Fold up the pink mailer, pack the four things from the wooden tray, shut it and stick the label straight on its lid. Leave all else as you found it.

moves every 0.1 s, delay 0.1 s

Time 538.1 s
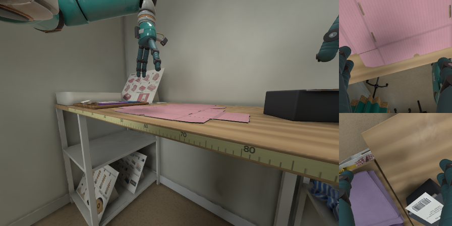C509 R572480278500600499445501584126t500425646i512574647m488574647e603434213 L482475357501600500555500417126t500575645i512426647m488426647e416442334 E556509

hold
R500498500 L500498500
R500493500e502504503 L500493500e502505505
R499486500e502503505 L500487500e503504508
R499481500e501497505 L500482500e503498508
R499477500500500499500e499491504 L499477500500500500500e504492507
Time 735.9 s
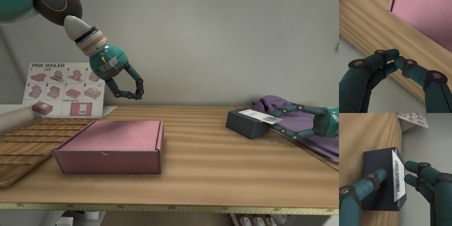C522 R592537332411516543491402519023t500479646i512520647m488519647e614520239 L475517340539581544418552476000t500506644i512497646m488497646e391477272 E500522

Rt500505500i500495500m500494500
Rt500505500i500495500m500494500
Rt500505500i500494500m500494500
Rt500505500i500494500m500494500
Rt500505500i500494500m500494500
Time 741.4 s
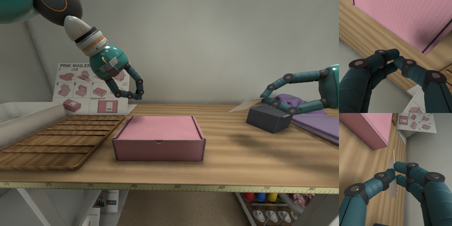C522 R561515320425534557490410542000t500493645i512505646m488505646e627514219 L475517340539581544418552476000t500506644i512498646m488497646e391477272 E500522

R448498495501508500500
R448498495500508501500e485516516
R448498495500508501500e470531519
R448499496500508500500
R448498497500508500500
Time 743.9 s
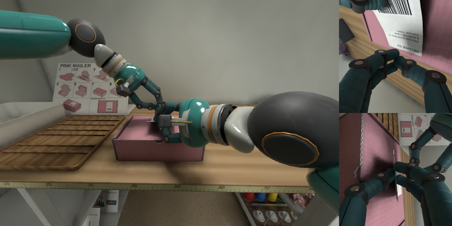C522 R497530317441534573501409542000t500493644i512505646m488505646e582544230 L492527338561576522421561508000t500506644i512498646m488497646e400487276 E500522

L505507502480493497500
L505508502480493497500
L505508502480493497500
L505508502480493497500
L505508501482493498500
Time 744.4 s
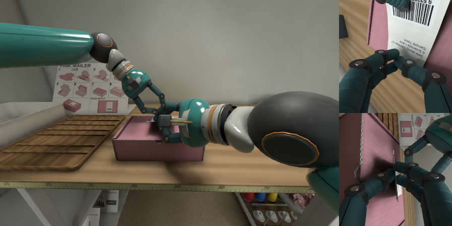C522 R497530317441534573501409542000t500493644i512505646m488505646e582544230 L495531339564577501426562474000t500506644i512498646m488497646e410489280 E500522

L503510500489495499500
L501511500
L500511500499500500500
L499508500
Ri500489494m500489495 Lt500490495i500510495m500510495
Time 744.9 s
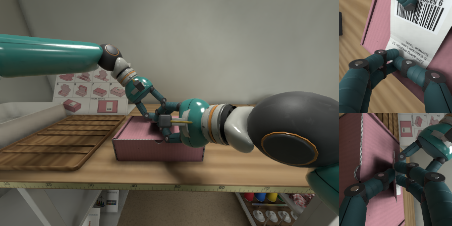C522 R498531317441534573501409542000t500493645i512506646m488505646e582544230 L496535339565576495428560465000t500504643i512497646m488497646e413491281 E500522

Lt500491496i500511495m500510495
Lt500495498i500507497m500507497
Lt500500501i500503499m500503499
Rt500510495i500491496m500492496 L499504500
R500499501t500503499i500497499m500497499 L499498500e498495501
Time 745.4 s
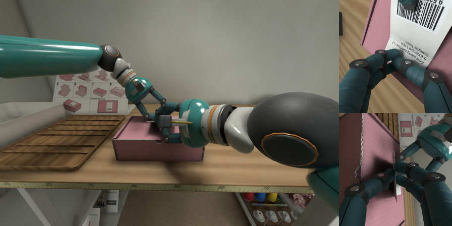C522 R498531317441534573501409542000t500493645i512506646m488505646e582544230 L496535339565576495428560465000t500503643i512497646m488496646e413491281 E500522

Rt500499500i500501500m500501500 L499492499e496492501
R500498501t500498500i500502500m500502500 L500489492t500499499i500503498e491494498
R500497501t500497500i500503500m500503500 L501491485t500497498m500504498e487497495
R500498502t500496500i500505500m500504500 L500497484t500496498i500504498m500505498
R500498503t500491500i500507500m500509500 L500502487t500495498i500505498m500506498
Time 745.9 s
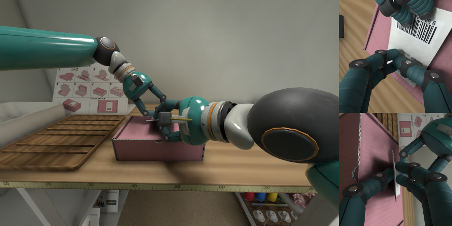C522 R497529317441533573501409542001t500490645i512508646m488508647e582543231 L495531335564576496427559465000t500504644i512498646m488497646e410489281 E500522

R501499504t500490501i500506501 L500507492t500494498
R501500504t500491501 L500510497t500494497i500506497m500506497
R500500503i500503500 L500510499t500499500i500501499m500501499
R500500502t500497500i500502500 L500509500t500501501
Ri500501500 L500508500t500502501i500501500
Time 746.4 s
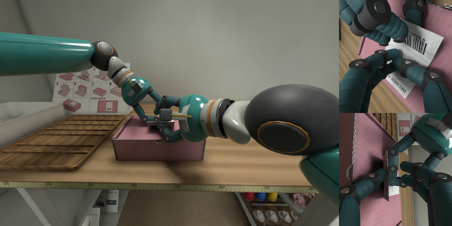C522 R498529319441534573501409542021t500478646i512516646m488516647e582543233 L495535332565576496428560465000t500503643i512497646m488496646e407491279 E500522

Rt500501499 L500509500500500500500t500499500i500506499m500504499
Rt500503499
R500500499t500504499 Li500506498
R500500498t500505500
Rt500505500
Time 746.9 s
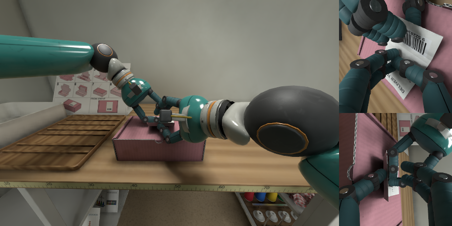C522 R498529319441534573501409542020t500478646i512516646m488516647e582543233 L495535332565576496428560465000t500502643i512497647m488496646e407492279 E500522

R500499498t500505499 L500508500
R500499498
R500499497t500504499
R500499497t500505499
R500499496
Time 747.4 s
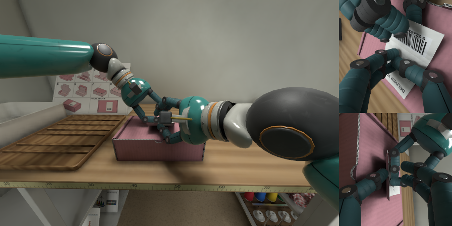C522 R498530318441534573501409542018t500481646i512516646m488516647e582543232 L495535332565576496428560465000t500502643i512497647m488496646e407491279 E500522

R500499496t500505498
R500498496
R500498495
R499498494t500505498
R499498494
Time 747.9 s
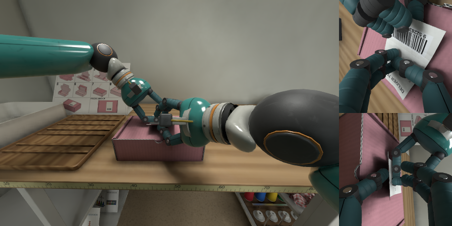C522 R498530317441534573501409542017t500481646i512516646m488516647e582544230 L495535332565576496428560465000t500501643i512497647m488496646e407491279 E500522

R499498493t500505497
R499498492
R499499492
R500501494t500499501
R500501493t500497502
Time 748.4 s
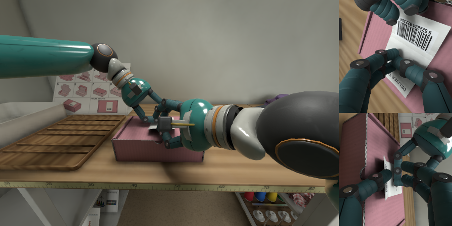C522 R497530313441533573501409542013t500486644i512516646m488516647e582545228 L495535332566575496428561466000t500502644i512497647m488495647e407492279 E500522

R500501491
R500500489
R500500489
R500500494
hold
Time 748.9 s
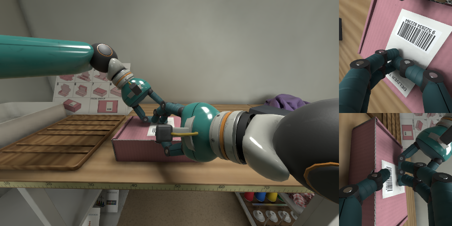C522 R497530308441534573501409542015t500483645i512516646m488516647e582546224 L495535332566575496428561466000t500502644i512497647m488495647e407492279 E500522

hold
hold
hold
hold
R500501502
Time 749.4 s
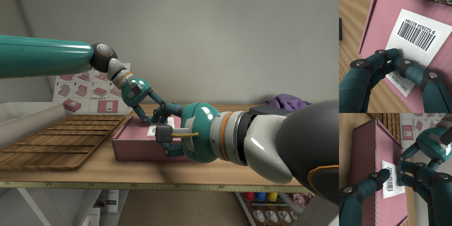C522 R497530308441534573501409542015t500483645i512516646m488516647e582546223 L495535332566575496428561466000t500502644i512497647m488495647e407492279 E500522

hold
hold
hold
R524496501
R547492501
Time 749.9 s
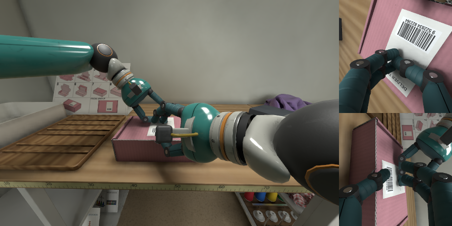C522 R498530308440534573501409542015t500483645i512516646m488516647e582546224 L495535332566575496428561466000t500502644i512497647m488495647e407492279 E500522

R556488503
R555486507 L500507499
R554485511 L500499497
R553484513 L500492492499501501500
R553483513 L501491486m500505498
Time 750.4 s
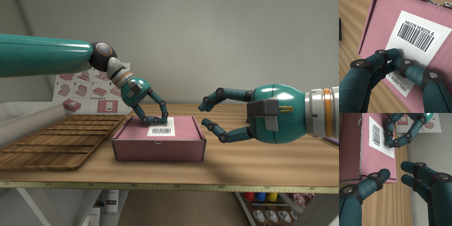C522 R531521311440534573500409542015t500483645i512516646m488516647e614529219 L495533330565576496428560466000t500504644i512498647m488497647e406491278 E500522

R552483512 L501496483t500501500i500500499m500502499
R552483512 L500506487t500499500i500501499
R549485512500501500500 L499511494t500498499i500502498m500503498
R530491508 L499510499t500496498i500504498m500504498
R510497503 L500507500
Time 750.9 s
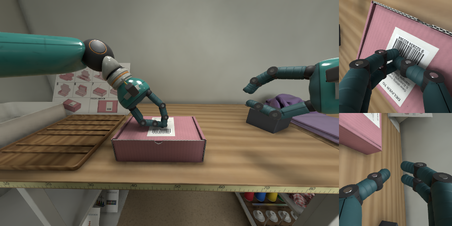C522 R555512316441533573500409542015t500483645i512516646m488516647e633505215 L495535325565576496427560466000t500503644i512497646m488497646e403492276 E500522

Li500507498m500505498
L500505500t500498500i500506499m500505499
L500498498
L500492496i500505498
L500492491t500502501i500499499m500500499e495492499
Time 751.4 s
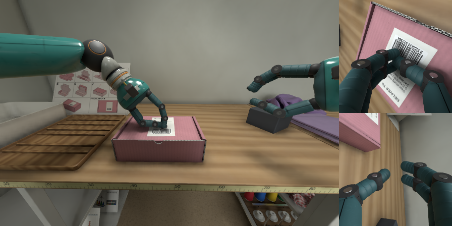C522 R555512317441533573501409542015t500483645i512516646m488516647e633505214 L495533324565576495427560466000t500504645i512498647m488497647e402491276 E500522

L500497486i500498500m500499500
L500505489t500501500i500499499
R500502500 L500512494t500498499i500502498m500502499
L500510498t500497499i500503498m500503498
L500507500t500495498i500504498m500505498
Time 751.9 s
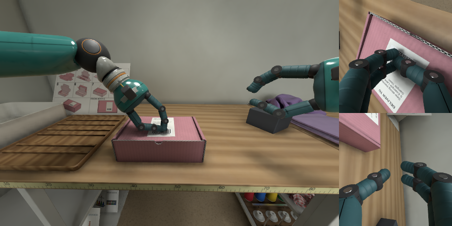C522 R555513316441533573501409542015t500483645i512516646m488516647e633505214 L495535320565576495427560466000t500503644i512497646m488496647e400491274 E500522

Li500508498m500507498
L500504500t500498499i500507498m500507498
L500498498i500507498
L500491495
L500491491
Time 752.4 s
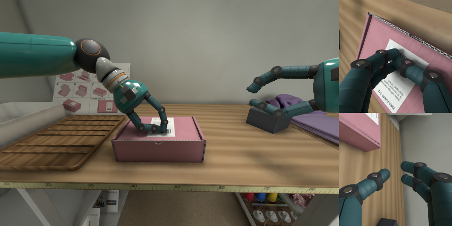C522 R555513316441534573501409542015t500483645i512516646m488516647e633505214 L495535319565576495427560466000t500504644i512498647m488497647e400492274 E500522

L500497487t500500501i500499499m500500499
L499506489
L499510495t500499500
L500510499t500498499i500502499m500502499
L501507500t500498499m500503499
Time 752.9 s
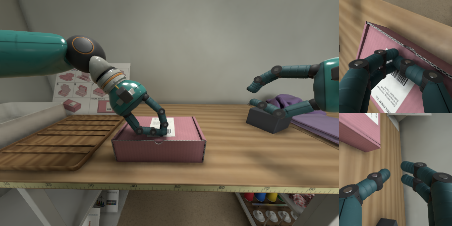C522 R555513316441533573501409542015t500483645i512516646m488516647e633505214 L495535315565576496427560466000t500503645i512496647m488496647e397492272 E500522

L500505500t500494497i500511497m500509497
Lt500498499i500508498m500507498
hold
Lm500506498
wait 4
R500499500
hold
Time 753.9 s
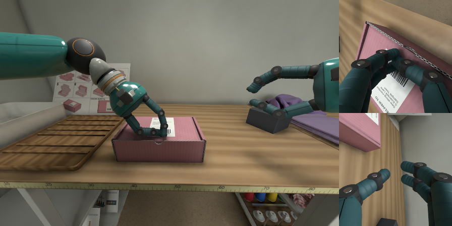C522 R555513316441533573501409542015t500483645i512516646m488516647e633505214 L495535315565576496428560466000t500503644i512498647m488496647e397492272 E500522

hold
hold
L500499500t500500499i500504498m500504499
L498490500t500508501i500494499m500494500
L489476500t500517501i500483499m500484500
L478467499t500519501i500479500m500481500
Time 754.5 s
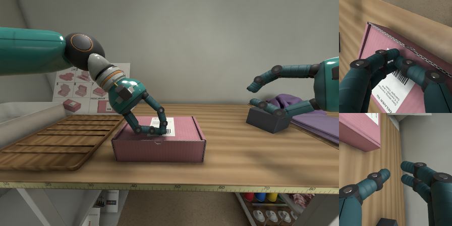C522 R555512316441533573501409542015t500483645i512516646m488516647e633505214 L493530315565576496427560466001t500511645i512493646m488491647e395490272 E500522

L469469498
R500501500 L464475497e476481485
L460481496m500497500
L458485496
L457488496
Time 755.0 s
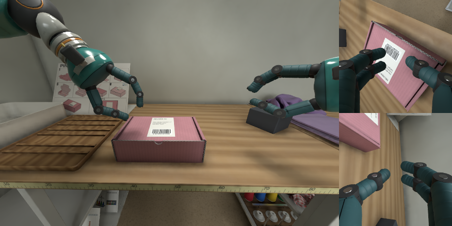C522 R555513316441533573501409542015t500483645i512516646m488516647e633505214 L473518313565576496427560466030t500524645i512477647m488478647e382481263 E500522

L456488496
L456489496
L460490497
L476494498
L492498499
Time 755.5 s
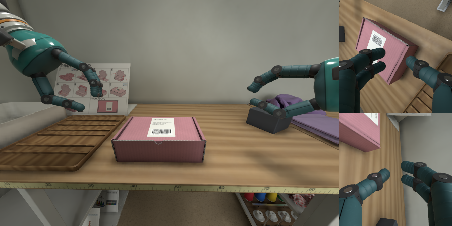C522 R555512316441533573501409542015t500483645i512516646m488516647e633505214 L453512311565576496428560466030t500524645i512477647m488477647e373476252 E500522

hold
hold
hold
hold
hold
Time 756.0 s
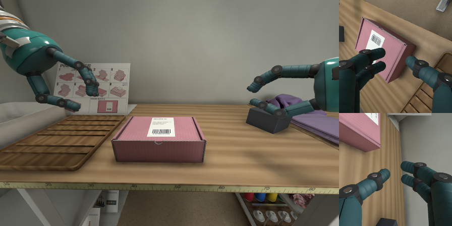C522 R555513316441533573501409542015t500483645i512516646m488516647e633505214 L452512311565576495427560466030t500524645i512477647m488477647e373476252 E500522

hold
hold
hold
hold
hold
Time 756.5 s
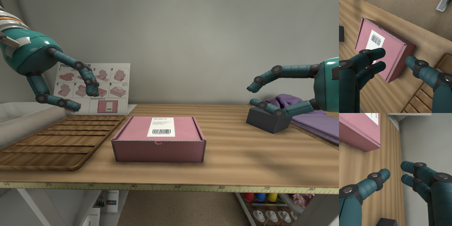C522 R555513316441533573501409542015t500483645i512516646m488516647e633505214 L453512311565576495427560466030t500524645i512477647m488477647e373476252 E500522

done
